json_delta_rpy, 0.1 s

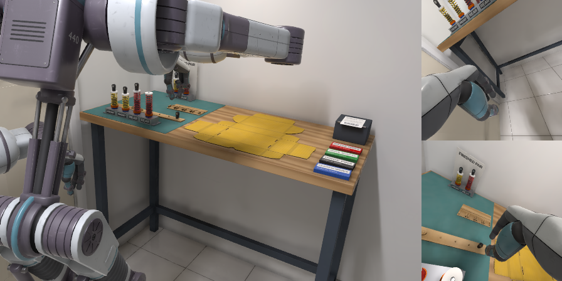R 628 -93 965, 0 1 -100, 86 -52 0, 9, tips 21 38 153, 23 79 155, 9 55 93. L 274 169 688, 0 0 -100, -100 0 0, 20, tips 22 -38 153, 30 -78 154, 6 -78 154. Base. Camera -753 -479 1333, 92 16 -36, 19 -98 6

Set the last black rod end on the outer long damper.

{"right": {"position": {"x": 0.5, "y": -3.5, "z": -3.4}, "rotation": {"roll": 0.0, "pitch": 0.0, "yaw": -3.0}}}
